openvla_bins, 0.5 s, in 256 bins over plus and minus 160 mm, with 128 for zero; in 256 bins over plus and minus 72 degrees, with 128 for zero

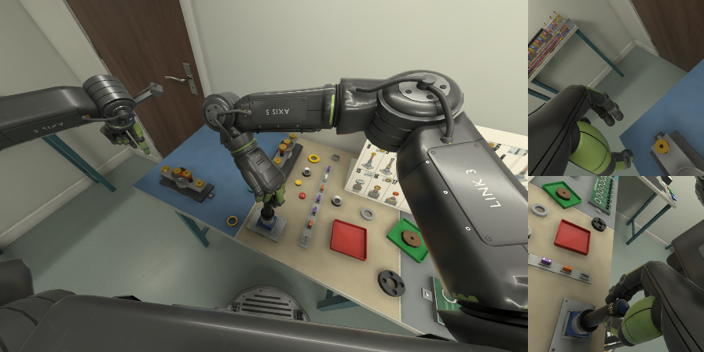R 11 48 446, 0 64 77, 73 52 -44, 14, tips 14 33 124, 24 61 126, 5 64 125, -10 43 56, -22 41 51. L -388 -93 555, -1 64 77, 81 46 -37, 41, tips 15 -19 124, 24 -74 125, 6 -75 125, -10 -40 66, -22 -39 60. Base. Head 6 50. Camera 545, 0 -63 -77

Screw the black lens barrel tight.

128 128 127 128 137 138 0 128 128 128 128 128 128 128 128 128 128 128 128 128 128 128 128 128 128 128 128 128 108 128 128 128 128 128 128 128 128 128 128 128 128 128 128 128 128 128 128 128 128
